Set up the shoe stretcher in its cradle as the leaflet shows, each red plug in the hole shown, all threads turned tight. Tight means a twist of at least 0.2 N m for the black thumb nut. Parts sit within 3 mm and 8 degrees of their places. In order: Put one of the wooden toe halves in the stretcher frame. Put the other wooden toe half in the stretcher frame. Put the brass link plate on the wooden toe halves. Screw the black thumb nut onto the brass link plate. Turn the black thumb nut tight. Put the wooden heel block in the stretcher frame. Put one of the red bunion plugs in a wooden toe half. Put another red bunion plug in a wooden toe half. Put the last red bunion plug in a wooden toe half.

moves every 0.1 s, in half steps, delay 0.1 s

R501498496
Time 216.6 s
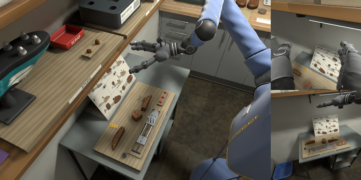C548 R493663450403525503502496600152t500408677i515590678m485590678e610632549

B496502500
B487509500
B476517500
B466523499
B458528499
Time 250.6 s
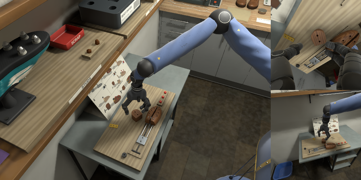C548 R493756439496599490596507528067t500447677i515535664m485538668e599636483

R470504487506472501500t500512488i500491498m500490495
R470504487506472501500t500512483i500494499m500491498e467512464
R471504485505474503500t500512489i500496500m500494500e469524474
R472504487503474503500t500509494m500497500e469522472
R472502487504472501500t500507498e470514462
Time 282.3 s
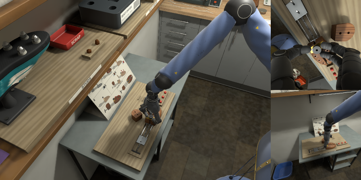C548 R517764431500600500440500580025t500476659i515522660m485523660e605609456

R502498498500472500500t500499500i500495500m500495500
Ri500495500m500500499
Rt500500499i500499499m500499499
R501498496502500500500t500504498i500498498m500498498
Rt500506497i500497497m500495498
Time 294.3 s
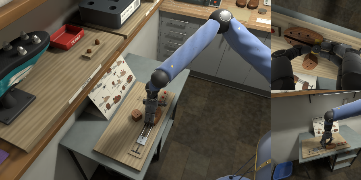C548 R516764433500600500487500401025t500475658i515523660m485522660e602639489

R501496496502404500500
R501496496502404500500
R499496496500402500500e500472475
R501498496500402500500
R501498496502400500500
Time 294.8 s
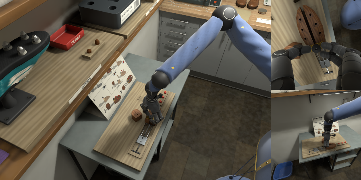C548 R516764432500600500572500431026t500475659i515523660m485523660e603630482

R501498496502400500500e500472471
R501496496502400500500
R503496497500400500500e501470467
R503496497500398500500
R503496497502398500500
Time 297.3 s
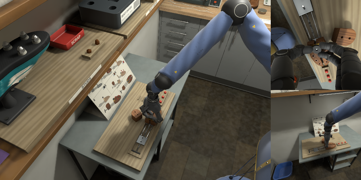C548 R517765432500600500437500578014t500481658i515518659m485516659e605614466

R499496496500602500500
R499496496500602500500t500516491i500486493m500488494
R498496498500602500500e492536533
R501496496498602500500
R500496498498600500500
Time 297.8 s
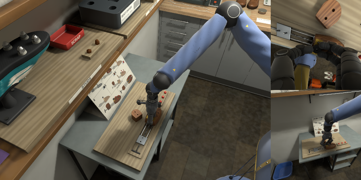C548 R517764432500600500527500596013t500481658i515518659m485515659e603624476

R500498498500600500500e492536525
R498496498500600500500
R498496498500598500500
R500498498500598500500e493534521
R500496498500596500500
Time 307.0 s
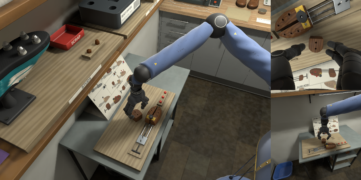C548 R495761442500600500423500437068t500454673i515545675m485544675e594639479

R501506496502500500500
R501504496
hold
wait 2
R500500498
R500506498
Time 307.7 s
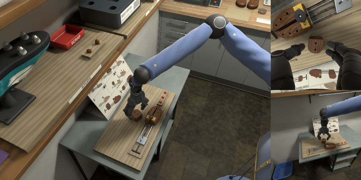C548 R495762442500600500423500437069t500454674i515545675m485544675e594640478

R501512496
R501518496
R501524496
R502528498
R502526498
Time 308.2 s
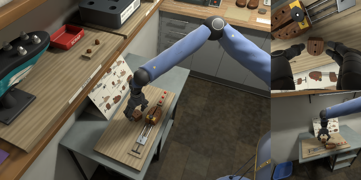C548 R495767442500600500423500437069t500454674i515545675m485544675e592643479

R500522498t500503496i500496494m500496494
R501512496t500509490i500488485m500488485e494510499
R501506496t500512486i500489486m500488487e495506497
Rt500510490i500494494m500494494
R502500498t500507500i500503506m500502505
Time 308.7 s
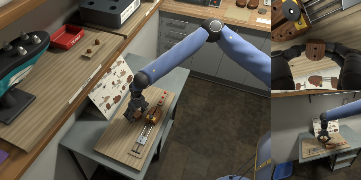C548 R495773442500600500423500437052t500460665i515534663m485535663e591646479

R502498498t500505506i500499506m500498505
Rt500506505i500494502m500492502
Ri500491499m500490499
R501490496t500509495i500491494m500489494
R501484496500498500500t500510493m500491494
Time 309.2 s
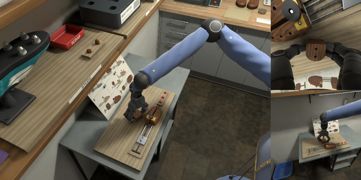C548 R495773442500600500423500437051t500462669i515535668m485536668e591646480

R503478488500486500500i500494495
R505472479500472500500m500493497
R508472467500454500500e498472473
R510480455500438500500e494468464
R510484447502426500500e491480469
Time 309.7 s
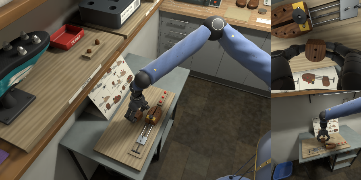C548 R496768438500600500438500422051t500462665i515534664m485535664e592640476

R511488443502418500500e488496479
R511490443500416498500
R511490441500416498500
R512490439500416500500
R514490440500416500500e491484467
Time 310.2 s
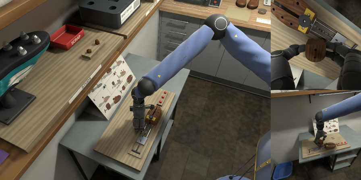C548 R499765423500600501510501400051t500462665i515534664m485535664e591634468

R513490442500416500500e490492471
R511492443500418500500
R510492447500426500500
R511490453500436500500
R508492467500454500500
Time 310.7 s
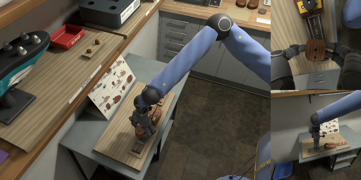C548 R502763408500600500577500436051t500462665i515534664m485535664e589628458

R505496479500472500500t500509498
R502502490500488500500
R501506496
R500506498t500510495i500493496m500492496
R502504498
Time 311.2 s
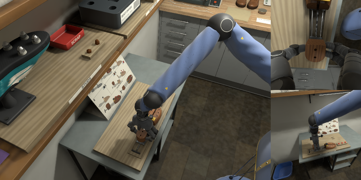C548 R503764403500600500590500457051t500461666i515534664m485535664e589626454

hold
hold
hold
R500500498
R500502498498498502500
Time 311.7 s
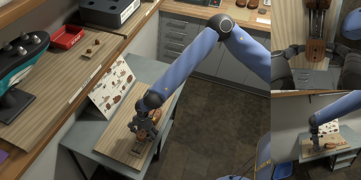C548 R503765403500600500590500457051t500461664i515533662m485535663e589626454

R500504498
R502504498498500502500
R503506497498500502500
R503506497
R500508498
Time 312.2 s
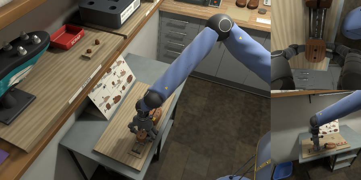C548 R503766403499600498591500458051t500461664i515533662m485535663e589628457

R500508498e493506496
R500508498
R501506496
R500508498
R500506498
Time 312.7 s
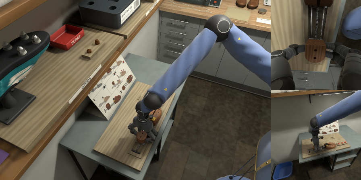C548 R503769403499600498591500458051t500461664i515533662m485535663e588629456

R500506498
R501508496e491522510
R500506498t500505499i500497499m500496499e493524515
R502502498t500501500i500500501m500499500
Rt500499501i500501503m500501503
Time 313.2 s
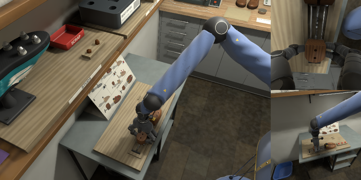C548 R503772403499600498591500458051t500461664i515534662m485535662e587632458

Rt500497504i500503505m500503505
Rt500497506i500504507m500502506
Rt500494509i500503508m500503508
R500498498t500497506i500505507m500505507
Ri500505505m500505505
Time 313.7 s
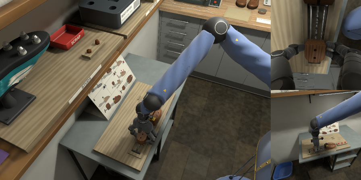C548 R503772403499600498591500458061t500456671i515539670m485539670e587632458

Rt500501500i500504503
Rm500502501
Ri500501500
Rt500499500
hold
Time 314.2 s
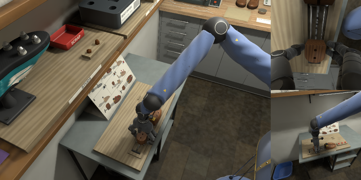C548 R503772403499600498591500458067t500455674i515544675m485544675e587632458

hold
R500492498
R500484498
R501470496
R503460497
R502450498
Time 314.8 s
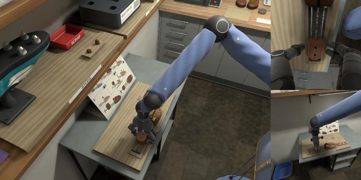C548 R503768403499600498591500458068t500454674i515544675m485545675e588631458

R500444498
R500442498500502500500e516472493
R503446503500506500500e515474495
R508456512500520500500
R513472524500536498500t500503496i500496494m500496494
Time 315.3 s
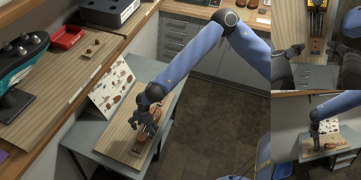C548 R504753404498600498589501454068t500454674i515544675m485545675e593622458

R520488539500552498500t500508490i500488485m500488485
R523500550498568498500t500512486i500489487m500488487e516522557
R528508556498576498500t500510489i500490492m500490492e517528561
R532512559500580498500t500506494i500491498m500491498e518532564
R530512558500582498500t500503498i500488499m500488499e520534564
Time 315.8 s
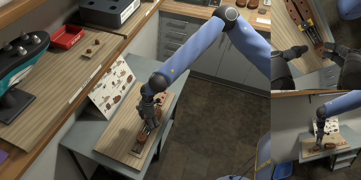C548 R510753417498600498548499412041t500467660i515531661m485530661e599625471

R529512560498582498500t500503499i500494499m500494499e521534560
R529512560498580498500t500505500i500494499m500494499
R529510560500580498500t500507500i500497500m500497500
R530510558500582498500t500505500e524534555
R529512560500582498500t500504500e527530551
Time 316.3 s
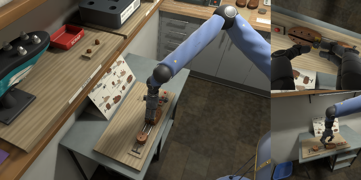C548 R518757434499600499472499404024t500474659i515520660m485520660e606634489

R529510560498580498500t500504500e529530552
R530512558498580498500t500501499i500499499m500499499e530534550
R532512559500582498500t500503498i500497498m500497498e530534548
R529512560500582498500t500501500i500499500m500499500e532534546
R529510560500582498500t500503500i500498500m500498500e533532544
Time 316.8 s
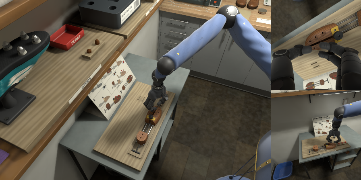C548 R526760452499600499412499453018t500478657i515518659m485518659e615642504

R530512558500580498500t500501501i500502501m500502501e533532543
R530512558502580500500t500500501e534532541
R528512556502576500500e532532538
R524514547500564500500e526528531
R519516535500550500500
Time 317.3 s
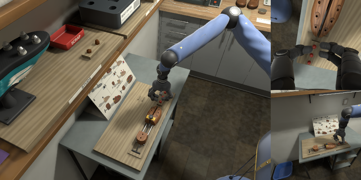C548 R533764468500600500403500525018t500479659i515520660m485520660e626650516

R512512519500530498500
R506508510500514498500
R502508502502506500500
R502508498
R501506496
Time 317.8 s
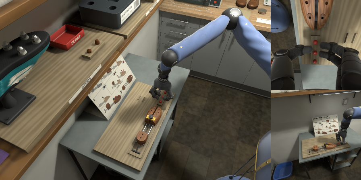C548 R535768473500600500411500545018t500479659i515520660m485520660e629654519

R500504498
R500502498
hold
hold
hold
R501502496
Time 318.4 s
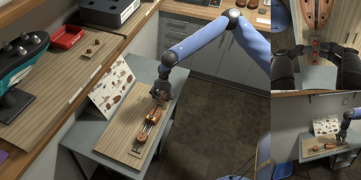C548 R535770473500600500411500545018t500479659i515520660m485520660e628654520

R501508496500502500500
R501514496
R501516496t500505500i500496500m500496500
R503514497m500495500
R503510497t500505500i500495500
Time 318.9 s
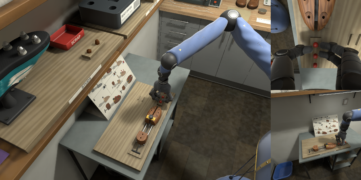C548 R535773472500600500411500545015t500481659i515518660m485518660e627657520

Rt500504500i500495500m500495500
Rt500499500i500499500m500495500
R500498498i500500499m500495500
Rt500498499i500500499m500495500
Rm500495500
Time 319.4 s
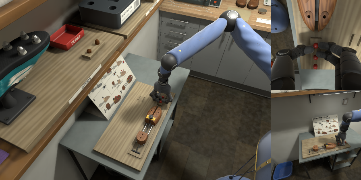C548 R535775472500600500411500545008t500483659i515515660m485511660e627658520

Rt500502499i500499500m500500499
Rt500505500i500496500m500498500
Rt500505500
Rt500501499i500499499m500500501
Rt500502498i500497498m500499499
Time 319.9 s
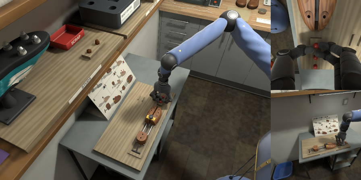C548 R535775472500600500411500545005t500484659i515516661m485507660e627658520

Rt500504497i500496497m500498498
R500492498
R501486496t500505497i500494497m500497499
R499476494e501488496
R496466491e501482494
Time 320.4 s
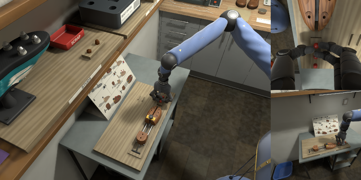C548 R535773472500600500411500545004t500484658i515516661m485505658e627657520

R486460478t500505498e487482485
R473460459e469482472
R455464436500498500500e448484457
R441470417500496500500e431480441
R440476412e431462427
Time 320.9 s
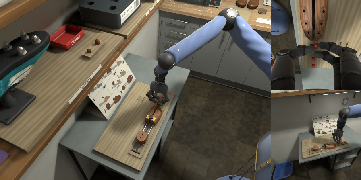C548 R527764462500600500410500545003t500485659i515516661m485504658e621651513

R445480420500498500500e438466430
R459484439e454486450
R474490461500498502500
R488496479
R496504491
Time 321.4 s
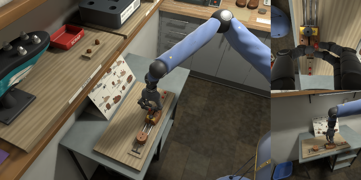C548 R516760445500600500410500543003t500485659i515516661m485504658e607644497

R499508496
R500506498
hold
hold
hold
hold
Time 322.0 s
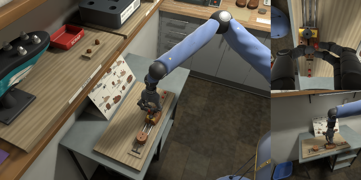C548 R515762445500600500410500543003t500485659i515516661m485504658e606645497

R500498498
R502500498
R503504497
R503506497
R503508497
R502508498
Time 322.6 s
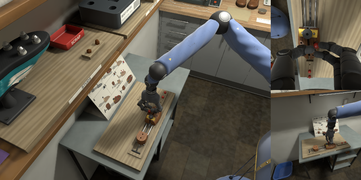C548 R515764445500600500410500543003t500485659i515516661m485504658e606646498

R500508498
R501508496
R501508496
R500504498t500502499i500497499
Rt500499500i500501500
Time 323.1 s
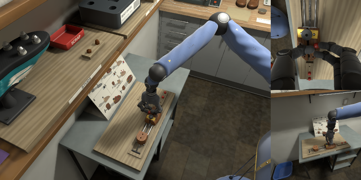C548 R516766445500600500410500543003t500485659i515516661m485504658e605648498

Rt500498500i500502500m500502500
Rt500497500i500503500m500504500
Rt500493500i500507500m500513501
Rt500496500i500503500m500513502
Ri500500499
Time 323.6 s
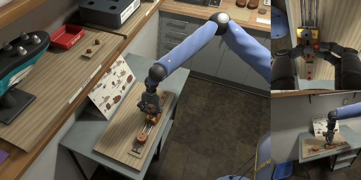C548 R515767445500600500410500543014t500480659i515521661m485511659e605648498

Rm500505501
hold
Rm500502500
Rm500501500
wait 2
R501492496
R503482497
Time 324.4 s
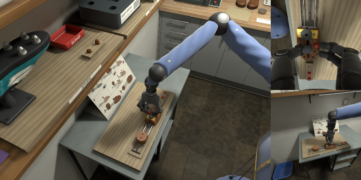C548 R515766445500600500410500543018t500479659i515520660m485519660e605648498

R502470498
R505462503e509480496
R514464518
R526474537500504500500
R541494561500506498500
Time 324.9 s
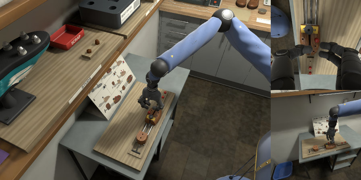C548 R518759448500600500410499543018t500479659i515520660m485519660e609644499

R553510582500508498500e557510554
R563520594500508500500e570514563
R566524595500508500500e573524566
R562524588500508500500e567524556
R550522575500508498500e556520544
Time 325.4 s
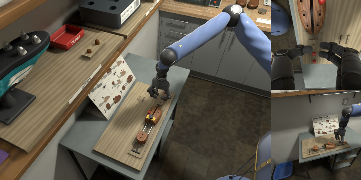C548 R533764472500600500413500550018t500479659i515520660m485519660e626646515

R537512552
R524508530502502500500
R509506512502502500500
R503508503
R500506498
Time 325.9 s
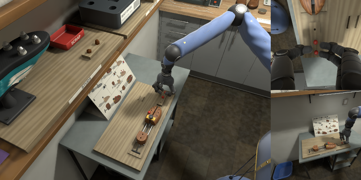C548 R540768483500600500415500553018t500479659i515520660m485519660e637650522

R501504496
hold
hold
hold
R501502496
R501510496
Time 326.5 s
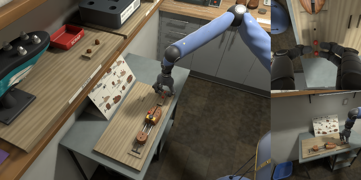C548 R540769483500600500415500553018t500479659i515520660m485519660e636651522

R501518496
R501520496t500505499i500496500m500496500
R501518496i500495500m500495500
R501512496t500505500i500495500m500495500
Rt500503500i500495500m500495500
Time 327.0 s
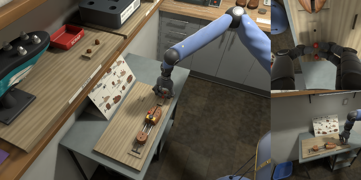C548 R540774482500600500415500553011t500483658i515516660m485516660e635654523

Rt500498500i500499500m500495500
Rm500495500
R500498498i500501499m500495500
Rt500501500i500499500m500500499
Rt500504499i500497499m500500499
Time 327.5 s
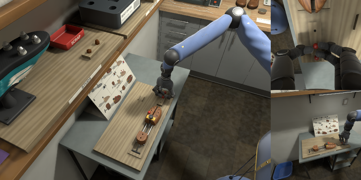C548 R540775482500600500415500553008t500482658i515515660m485509660e635654523

Rt500506500i500495500m500498500
Rt500501500i500499500m500500501
Rt500502499i500497499m500499500
Rt500503497i500496497m500499499
Rt500504497i500495497m500498498
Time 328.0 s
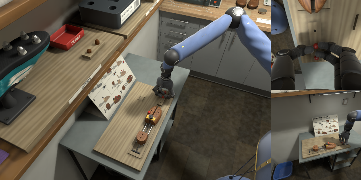C548 R540775482500600500415500553006t500484659i515515661m485509660e635654523

R502494498
R502486498t500505498i500494497m500497499e501492496
R499474494m500498500
R499464485
R493460468500498500500
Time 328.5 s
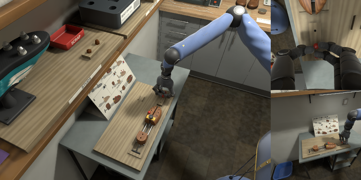C548 R540771482500600500415500553004t500484659i515515661m485506658e635652522

R486462445
R476468417500498498500e453480465
R469476392500496500500e437480453
R469482386500496500500e434488450
R474486398e442494456
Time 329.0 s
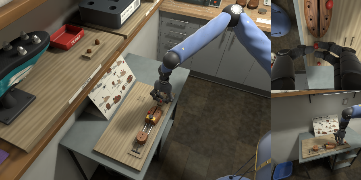C548 R534763461500600500414500550004t500484659i515515661m485505658e626646514

R479488421500498500500
R487490448
R495498470
R499504487
R501506496
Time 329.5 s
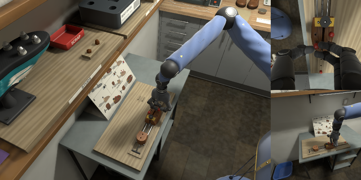C548 R530762446500600501413500550004t500484659i515515661m485505658e615644505

R500504498
R500502498
hold
hold
Ri500493496
R501500496
